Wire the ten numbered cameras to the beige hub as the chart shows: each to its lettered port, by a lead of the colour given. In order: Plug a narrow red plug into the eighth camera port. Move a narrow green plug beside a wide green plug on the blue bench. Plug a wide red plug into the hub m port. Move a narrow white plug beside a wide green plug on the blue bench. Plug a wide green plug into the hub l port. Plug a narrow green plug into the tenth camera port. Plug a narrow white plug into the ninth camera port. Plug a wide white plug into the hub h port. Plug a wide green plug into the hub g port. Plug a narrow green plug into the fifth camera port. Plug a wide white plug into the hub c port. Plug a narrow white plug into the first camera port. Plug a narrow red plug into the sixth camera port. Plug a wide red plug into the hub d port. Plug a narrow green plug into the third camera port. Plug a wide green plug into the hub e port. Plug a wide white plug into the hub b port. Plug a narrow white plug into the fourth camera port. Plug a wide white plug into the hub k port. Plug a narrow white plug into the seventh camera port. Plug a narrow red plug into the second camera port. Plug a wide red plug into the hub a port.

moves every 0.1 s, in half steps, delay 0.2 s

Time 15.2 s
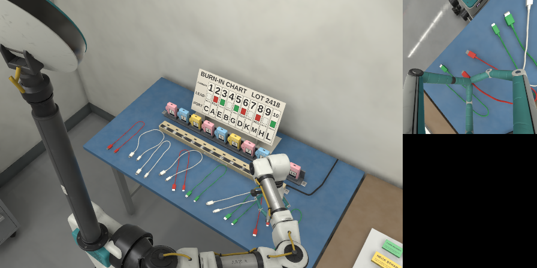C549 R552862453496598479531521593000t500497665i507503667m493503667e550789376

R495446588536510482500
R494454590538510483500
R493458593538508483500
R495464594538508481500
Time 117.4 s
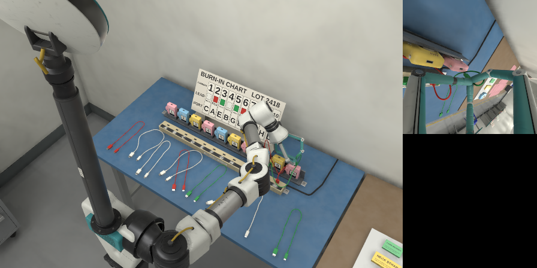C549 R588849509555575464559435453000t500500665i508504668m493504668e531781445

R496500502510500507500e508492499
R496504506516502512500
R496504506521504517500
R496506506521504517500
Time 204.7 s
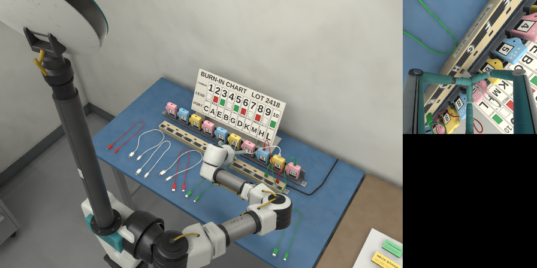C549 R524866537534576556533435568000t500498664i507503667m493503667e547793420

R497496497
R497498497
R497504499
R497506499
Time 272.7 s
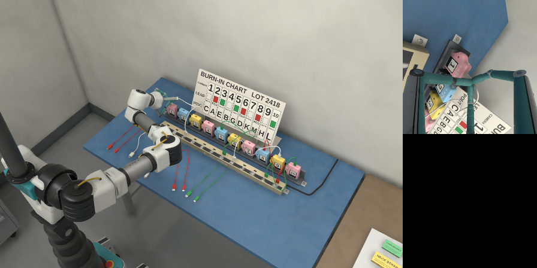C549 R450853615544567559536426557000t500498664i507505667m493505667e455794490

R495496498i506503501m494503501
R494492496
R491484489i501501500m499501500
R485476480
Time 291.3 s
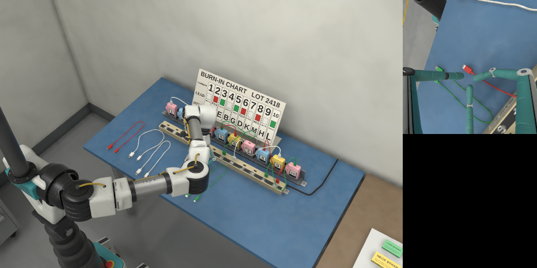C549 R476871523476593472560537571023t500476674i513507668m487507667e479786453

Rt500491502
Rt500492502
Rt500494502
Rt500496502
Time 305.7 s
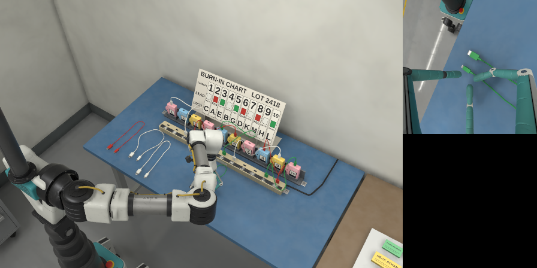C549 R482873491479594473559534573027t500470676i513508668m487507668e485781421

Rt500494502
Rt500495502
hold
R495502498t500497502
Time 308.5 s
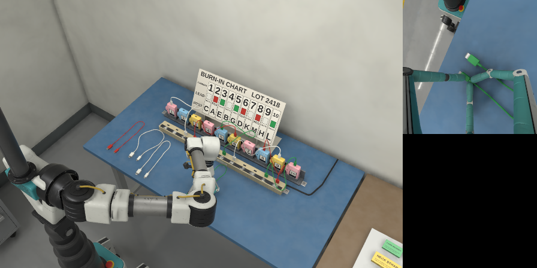C549 R480879489479594473558534574009t500485668i508504668m492504668e484785421

R505446511t500505500
R506450513t500505500e502480510
R506466508t500505500
Rt500505500
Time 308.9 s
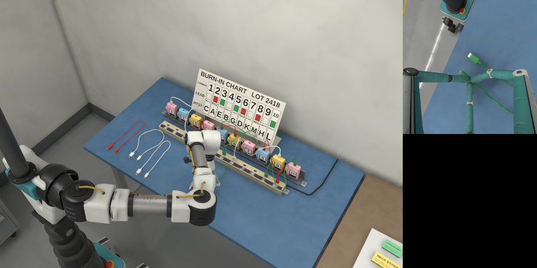C549 R481871491479594473558534574005t500491668i508505668m492504668e485782421

R498494501t500505500
Rt500501499i497498498m503498498
Rt500502497i494496496m506496496
Rt500505495i490494494m510494494
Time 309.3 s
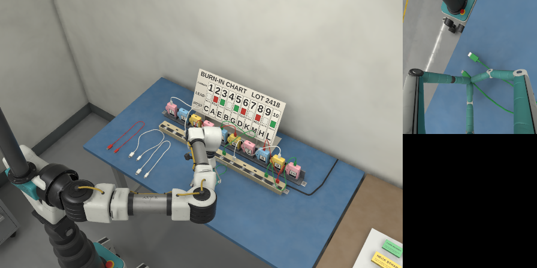C549 R482870491479594473558534574002t500495667i508504667m493504668e485780422

Rt500507496i489495494m511495494
hold
R497490503504500498500
R498462525513498490500m511495494
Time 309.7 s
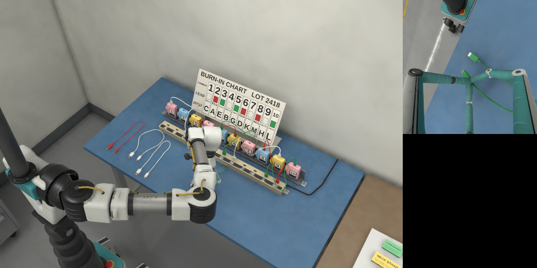C549 R482870491479594473558534574000t500498665i507503667m493503667e485780422

R499430553524498481500
R495416579532496473500i489495494
R490422596535496471500
R484438608535496471500
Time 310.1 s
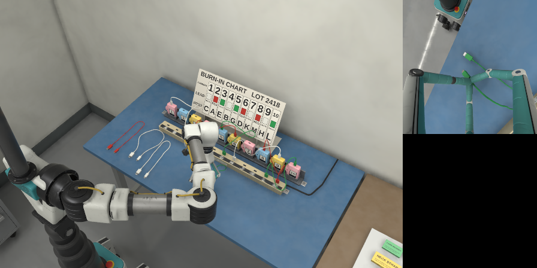C549 R482859502491599487560516579000t500498665i507503668m493503668e485777420

R483446615535498471500
R483454616535498471500e500492539
R482458617535496471500
R482464619537496471500
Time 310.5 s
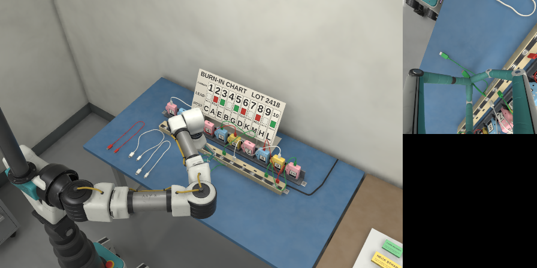C549 R481850524509599508559488580000t500498665i507503668m493503668e485776426

R481466622537496471500
R482472624537498471500
R482476624535498471500
R484482623535496471500e489524559
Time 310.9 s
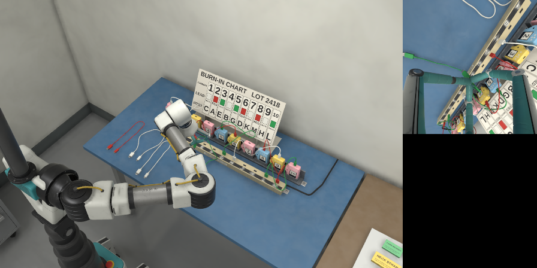C549 R480844545523593527553464577000t500498665i507503668m493503668e484777436

R486484622537496471500e485526561
R488490623537496471500
R491498624535496471500
R498512625531496476500
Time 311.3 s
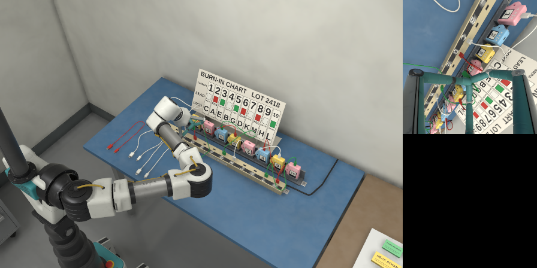C549 R479841571540578549542437566000t500498665i507503668m493503668e481781449

R505526616526498480500e469548568
R510538587e471542554
R512540556e480530533
R509528526e490520511
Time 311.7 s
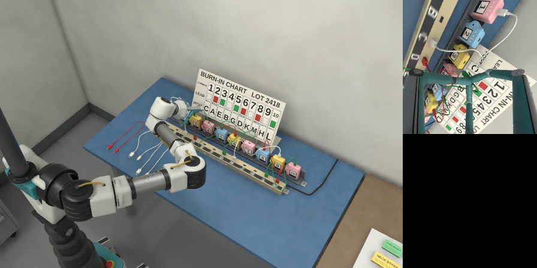C549 R480845591546566559535425557000t500498665i507503668m493503668e476789462

R504514509504498498500e496510502
hold
hold
hold
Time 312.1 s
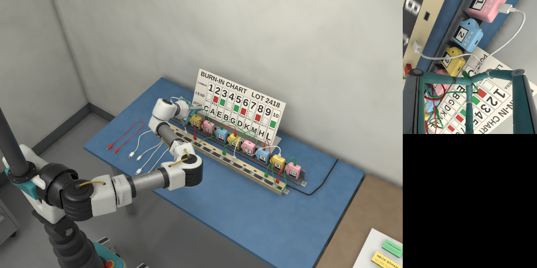C549 R481848594547565560534424556000t500498665i507503668m493503668e474791464

hold
hold
hold
R497496499
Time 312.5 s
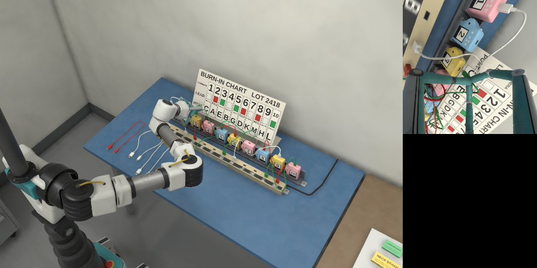C549 R481848594546565560534424556000t500498665i507503668m493503668e474791463

hold
hold
hold
hold
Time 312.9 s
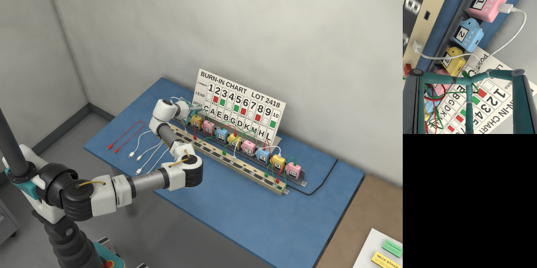C549 R481848594546565560534424556000t500498665i507503668m493503668e474791463

hold
hold
hold
hold
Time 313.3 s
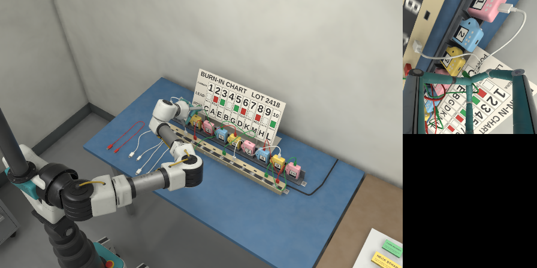C549 R481848594546565560534424556000t500498665i507503668m493503668e474791463

hold
hold
hold
hold
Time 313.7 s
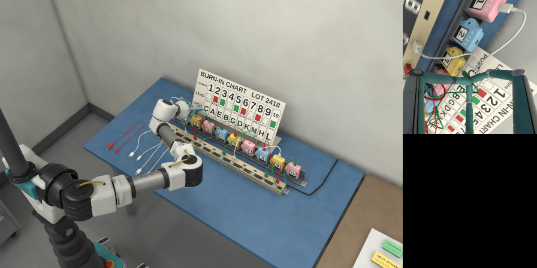C549 R481848594546565560534424556000t500498665i507503668m493503668e474791463

hold
hold
hold
R497498499495496502500
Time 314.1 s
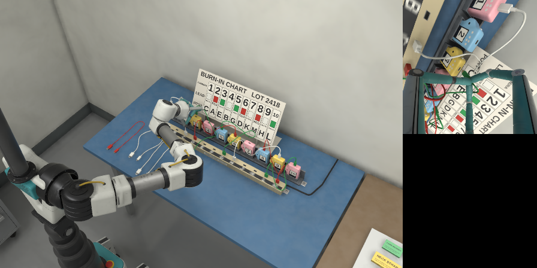C549 R481848594546565560534424556000t500498665i507503668m493503668e474791463

R497500499490490507500
R500500500487486510500
R500502500487484510500
R498502501
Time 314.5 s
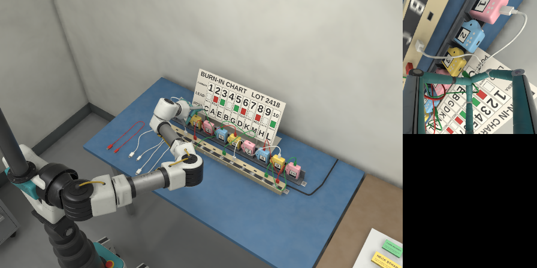C549 R481849594541569559533428561000t500498665i507503668m493503668e475789463

R496506500
R497504499498498501500
hold
hold
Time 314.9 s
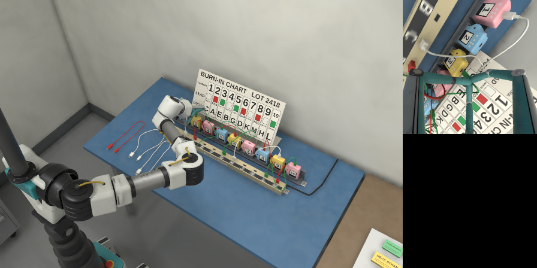C549 R481850594537573558532431565000t500498665i507503668m493503668e475788463

hold
hold
hold
R497496499
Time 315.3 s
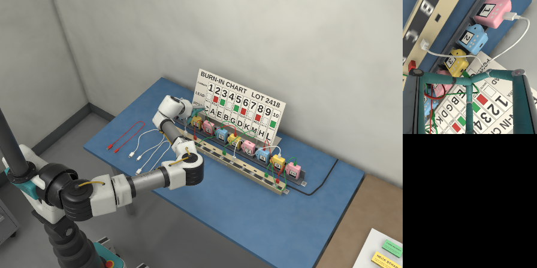C549 R481850594536573558532432566000t500498665i507503668m493503668e475788463

R497494499
R497494497
R494494496
hold
R497498497
R497502499
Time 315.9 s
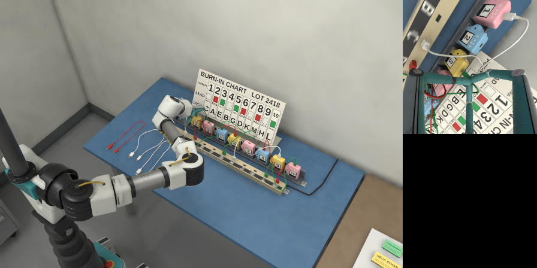C549 R481850593536573558532432566000t500498665i507503668m493503668e475788462

R497506499
R497506499
R497506499
hold
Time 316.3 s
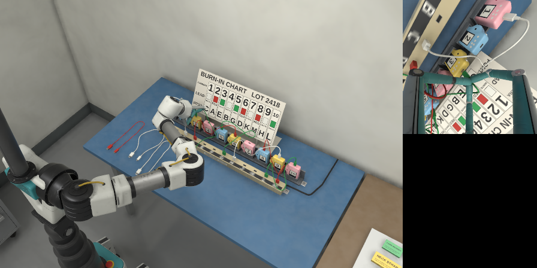C549 R481850593536573558532432566000t500498665i507503668m493503668e475788462

hold
R497510499
R497516499
R497520497
R497524497498500501500
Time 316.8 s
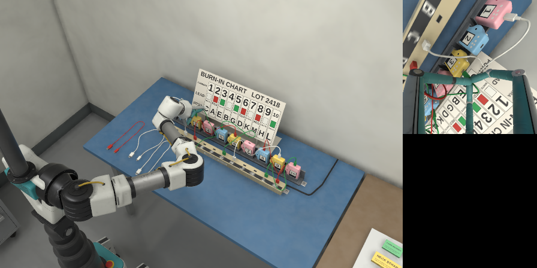C549 R481851593536573558532431565000t500499664i507504668m493504668e475789462

R498528496
R499530498
R499526498
hold
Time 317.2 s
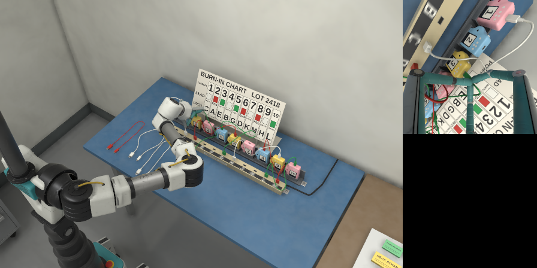C549 R480853593536573558532432566000t500499664i507505667m493505667e475790462

R499518498
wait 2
R499506498t500501500i491493495m510493495
R498498501t500495502i497496497m504497497e503492501
R498496501t500489503i503500499m497501499
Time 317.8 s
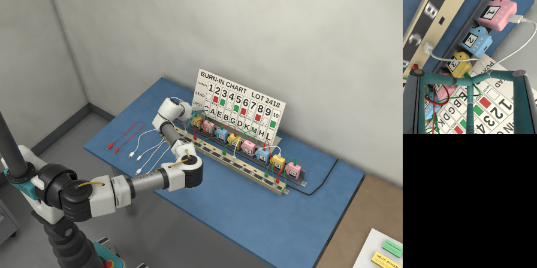C549 R480853593536573558532432566000t500499663i507506667m493505667e475790462

R497496499t500487504i506503500m495503500
R497494497i506504501m494504501
R496490495
R492484491i501500500m499501500
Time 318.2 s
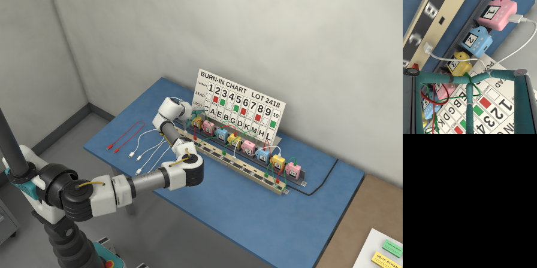C549 R481853593536573558532432566014t500486668i512507667m489507667e475789462

R486474482
R477456468
R469444455497500499500
R462450443486496504500
